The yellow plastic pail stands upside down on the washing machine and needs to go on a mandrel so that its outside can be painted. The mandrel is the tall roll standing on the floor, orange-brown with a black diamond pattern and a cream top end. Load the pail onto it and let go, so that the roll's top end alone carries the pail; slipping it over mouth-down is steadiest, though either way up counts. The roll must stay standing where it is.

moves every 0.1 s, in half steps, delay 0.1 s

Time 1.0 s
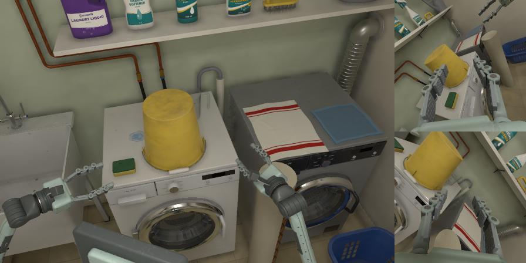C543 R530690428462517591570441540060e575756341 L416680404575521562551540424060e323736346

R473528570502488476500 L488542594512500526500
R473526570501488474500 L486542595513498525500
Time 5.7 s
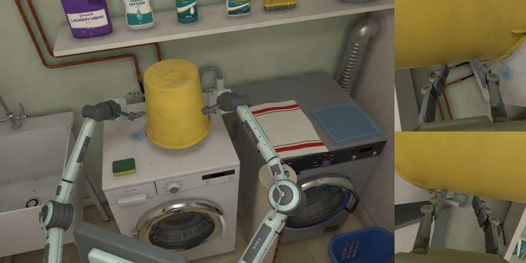C543 R500681496460551576489415551060e549670371 L433682494546547576491587451060e379699381

hold
hold
L534492494
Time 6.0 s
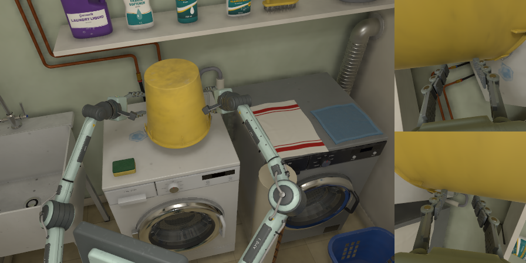C543 R500681496460550576489414551060e549670370 L433682494546547576491587451060e380699381

R474496493 L536492493
R483496489 L545492490
R497496486 L560492484501508491500
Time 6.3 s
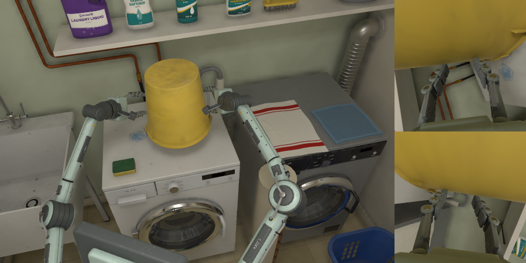C543 R500681496460550576489414551060e549670370 L434682494546547576491587451060e380699381

R514496480 L577492478500510489500
R527494475500492504500 L590494473501510487500
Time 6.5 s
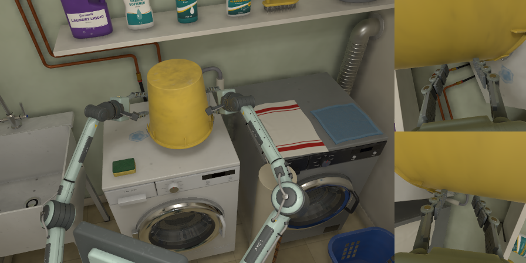C543 R504681495460550576489414550060e551670369 L437681493547547575491587451060e380699381

R543494473 L603492468501512487500
R553494472500492506500 L615490466501514487500
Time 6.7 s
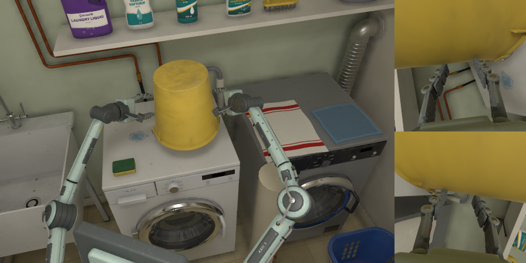C543 R510681493459551576488415551060e554672367 L444682490549546574492587451060e381700381

R563494468500492506500 L625490462501514487500e548512510
R568494466500490504500 L632492459501514485500
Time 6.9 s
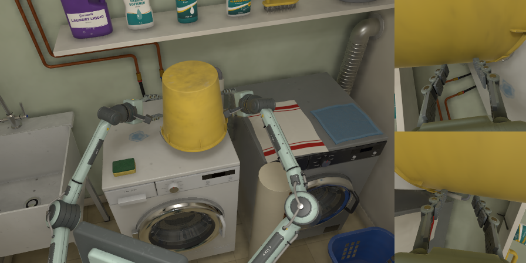C543 R520681490458550576488414550060e559675364 L453682487553545572492587451060e384700382

R570494465 L631492458501514485500
R569496462500492504500 L632492453501516485500
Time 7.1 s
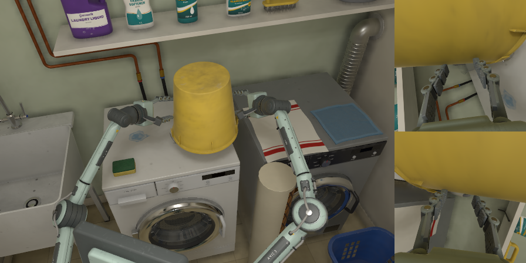C543 R531680487457550575487414550060e563678361 L464682484556544570493587451060e388702382

R567498456500490504500 L630492448501516485500
R565498450 L625496441501516485500
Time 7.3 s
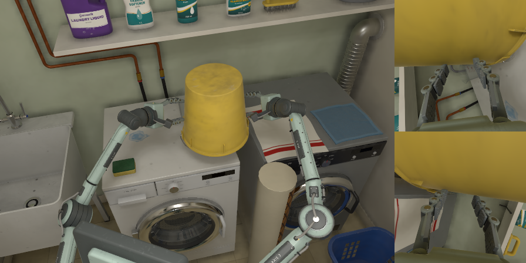C543 R541680483457550575487414550060e567681358 L474681480560543567493587451060e392702383

R558502442500490504500e534540470 L620498432503514484500
R550504434 L613502424503514484500
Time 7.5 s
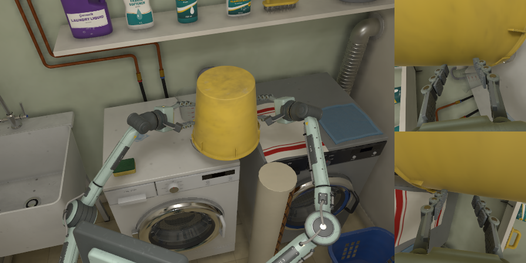C543 R551681477456550575487414550061e570684355 L484682474564542565493587451060e396703383

R548508429500490504500 L611506418501514485500
R543510426 L608508417501514485500e530538502
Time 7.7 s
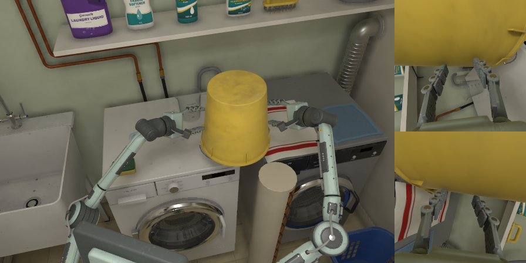C543 R560682470455550574486414550061e574689351 L493683467567540563494587451060e397705383

R543516426500490504500 L605514416501514485500
R542522429 L605518416501514485500
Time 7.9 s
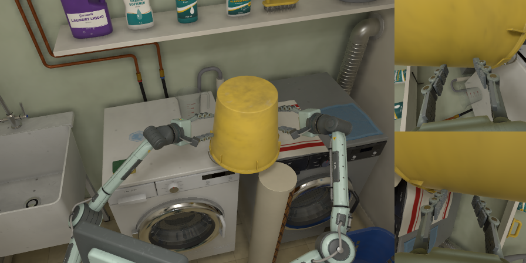C543 R568683462455550574486414549061e578694347 L501685459570538560494587452060e398708384

R540526430500490504500 L604524419501514485500
R539530432500488504500 L602526419501514485500e525516499
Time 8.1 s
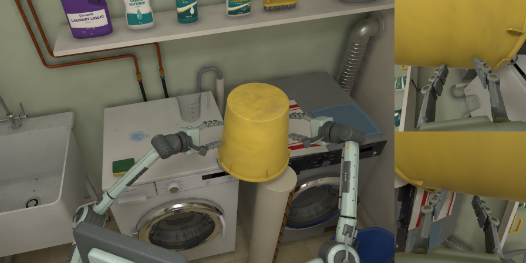C543 R576686455455550574486414549061e581700343 L509688451573536558495587452061e400711384

R532532437 L596530426499514485500e525518497
R526532443500488504500 L588528433499514485500e531526497
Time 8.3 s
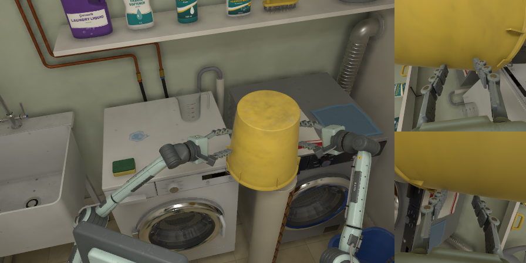C543 R583690448454550573485414549061e583707340 L516691443576535555495587452061e401713384

R518530451 L579530443500510487500e525512497
R510528458 L573526449500508489500e520500497
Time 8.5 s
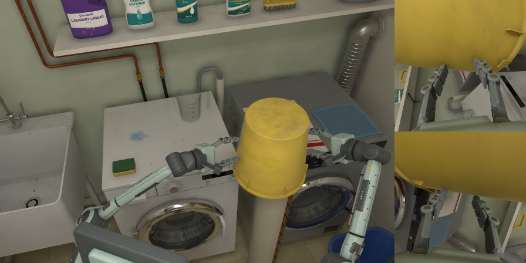C543 R589693443453550573485414549061e584713339 L522695438578533553496587452061e402715384

R501526463 L565524457
R498524471 L559520463
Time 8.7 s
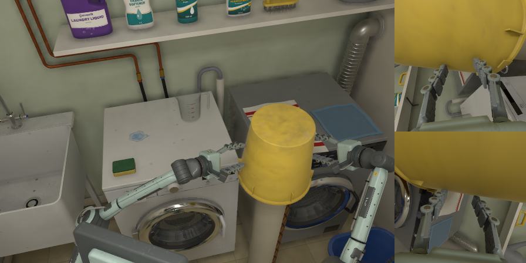C543 R593696439453550573485414549061e584717338 L526698434579532552496588452061e402715384

R490518478 L551516470
R483512483 L544510480
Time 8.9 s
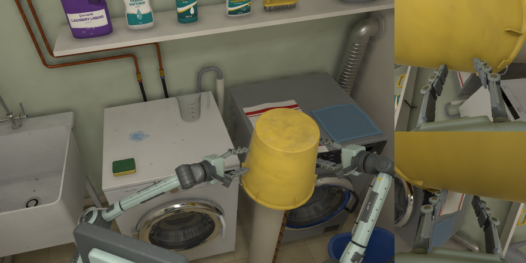C543 R596699436453550573485414549061e584721338 L529701431579532552496587452061e404716384

L537504486
hold
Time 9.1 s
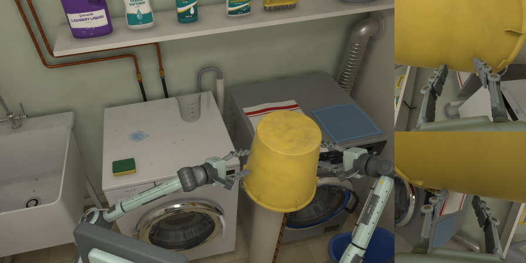C543 R597700435453550573485414549061e584723338 L530702430579532552496587452061e404716384

hold
R473510497 L531508491
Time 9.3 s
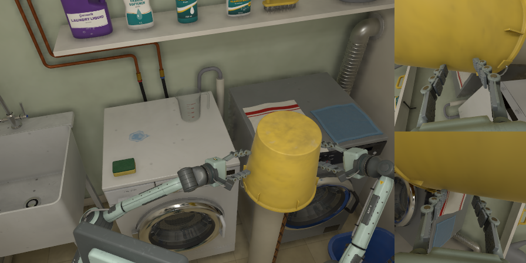C543 R597700435453550573485414549061e584723338 L530702430579532552496587452061e405717384

R474524499 L531522493
R475538503497490503500 L529538498499502492500
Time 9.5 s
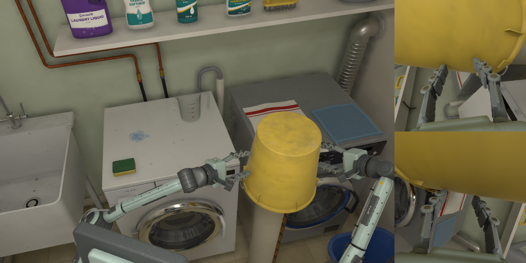C543 R597702435453550573485414549061e584724338 L530704430579532551496587452061e404717384

R476548505 L525546499497502493500
R477560502495490504500 L523556498495502493500
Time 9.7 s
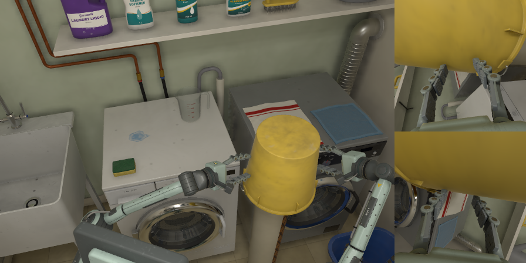C543 R597707436453551572484415550061e584726338 L530709430580532551497587451061e404720384

R481570501493492505500 L525564497495502493500
R482574503493492505500e497534491 L525568499495502493500
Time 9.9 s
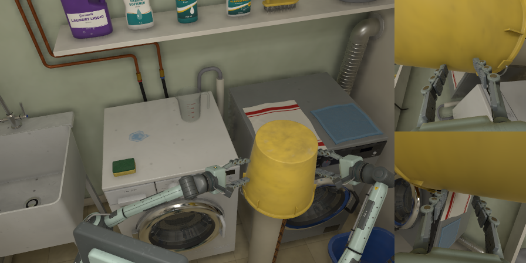C543 R597713437453552571484415551061e584729337 L530716431580533551497586449061e403724384

R480574503493492505500e497530491 L523566500493502494500
R480572503494494507500e495534491 L523564500493502494500
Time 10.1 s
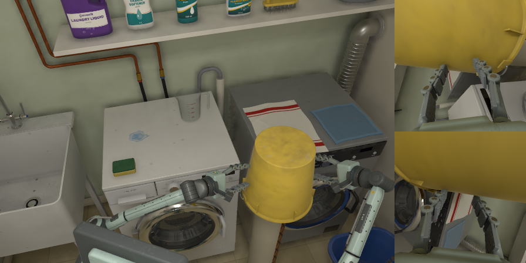C543 R597722437452553570484417553061e583733337 L530724432580534550497585448061e402729383

R480572503494494507500 L523564500496502495500
R481574501 L525566497496502495500
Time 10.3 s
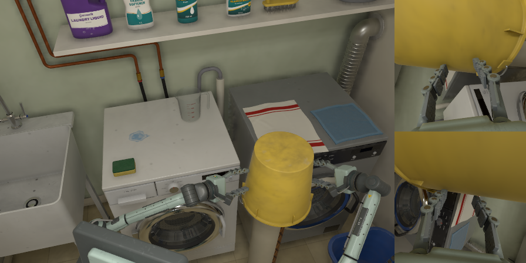C543 R597729438452555569484418554061e583736336 L530731432580535549496584446061e402732383

R480574499 L524566495
R478574499 L521568494
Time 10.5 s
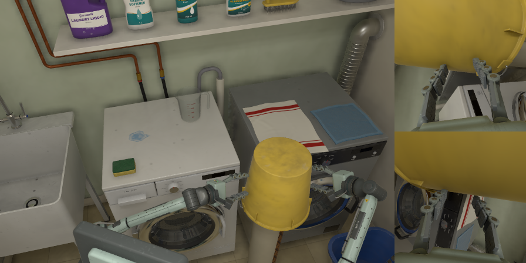C543 R597738438452555568485418555061e582740335 L530739433580536549496583445061e402736382

R478572499 L521568494
R480572499 L524568495502502493500
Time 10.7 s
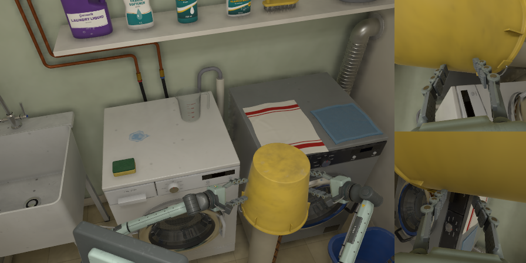C543 R597745439452555568484418555061e581744334 L530747433580536549496583445061e401741381

R481570501503494503500 L525566497504502494500
R481564505506494504500 L523558500506502493500
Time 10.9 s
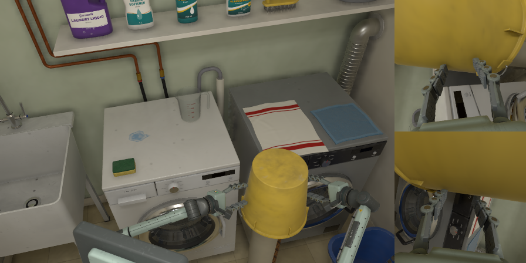C543 R597753439452555568484418555061e580748333 L530755433580535549497584445061e401746379

R479556508508494504500 L524552502508502493500
R480550510508494504500 L524548508509502495500
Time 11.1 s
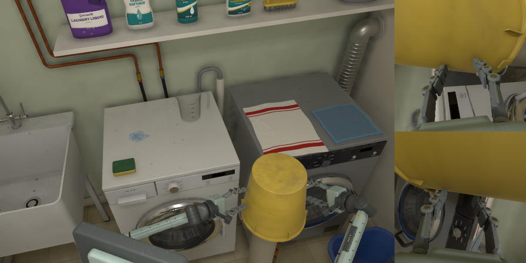C543 R598759439452553570483416552061e579752332 L530761433580533550497585448061e401751378

R481544505506494504500 L523538500506502493500
R481534501 L523526494
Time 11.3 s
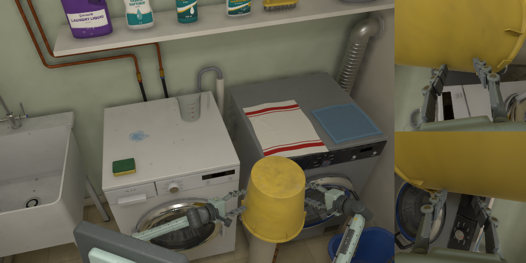C543 R598764441452552571483415550061e577755332 L530768435580532551497587450060e401755376

R482530498 L521520492
R485524499 L519512493
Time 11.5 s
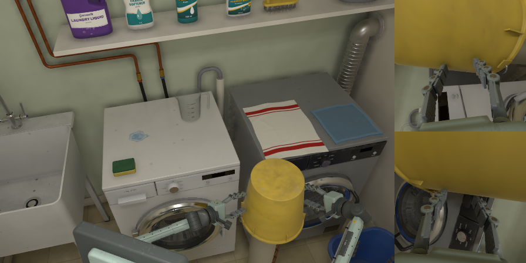C543 R598768441452551571482415549061e577757332 L530771435580531551498587451060e402758374

R487518499 L517506494
L515502494500502496500
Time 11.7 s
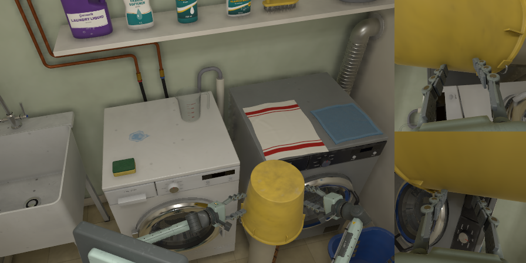C543 R598769441452551572483415549060e576758332 L530773435580531551498587451060e402759374

R487510499500496504497
R487508499499496503496
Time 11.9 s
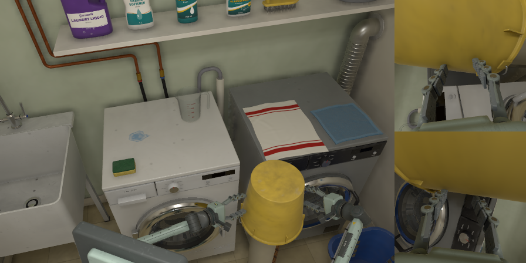C543 R598770441452550572483414549060e576758332 L530773435580530551498587451060e402760374

R487506499499496503490 L518500496
hold
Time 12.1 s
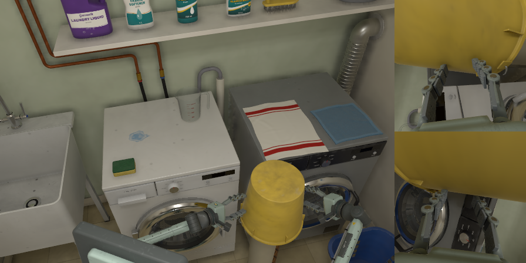C543 R598770441452550572483414549058e576758332 L530773435581530551498587451060e402760373

R485508499499494503506
hold
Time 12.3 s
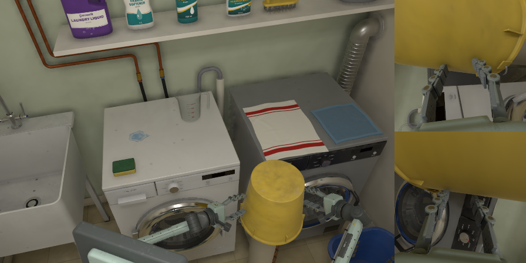C543 R598770441452550572484414549051e576758332 L530773435581530551498587451060e402760373

hold
R486506497
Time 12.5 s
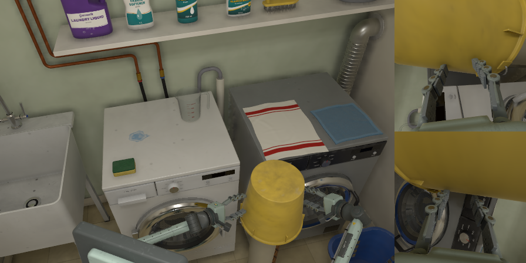C543 R598770441452550572484414549051e576758332 L530773435581530551498587451060e402760373

hold
R500500500500500500500 L500500500500500500500
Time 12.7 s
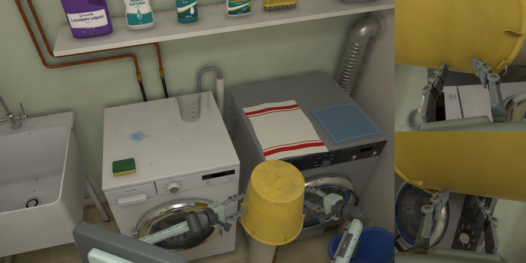C543 R598770441452550572484414549059e576758332 L530773435581530551498587451060e402760373

hold
hold
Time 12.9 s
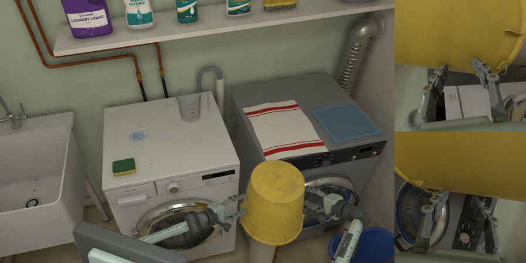C543 R598770441452550572484414549060e576758332 L530773435581530551498587451059e401760373

hold
hold
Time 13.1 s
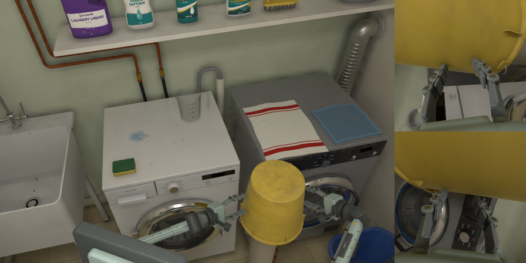C543 R598770441452550572484414549060e576758332 L530773435580530551498587451059e401760373

R508502499500498500540 L489500500500500500540
R523500498500498500540 L477500496500500500540
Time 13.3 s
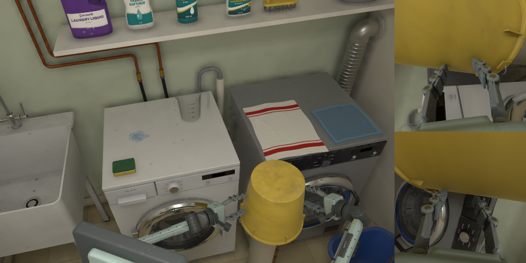C543 R598770441452550572484414549060e576758332 L530773435581530551498587451059e401760373

R537492495500500500540 L463498492500500500540
R545484490500500500540 L457492486499500498540
